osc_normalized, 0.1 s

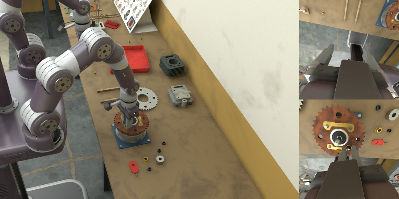R 398 -75 117, 0 0 -100, 26 -97 0, 18. L 279 220 307, 1 0 -100, 0 -100 0, 94. Base. Camera 87 -997 1199, 29 66 -69, 94 -32 9

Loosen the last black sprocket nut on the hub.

[0.003, 0.000, 0.002, 0.003, 0.004, -0.347, 0.62, 0.000, 0.000, 0.000, 0.000, 0.000, 0.000, -1.00, 0.000, 0.000, 0.000]
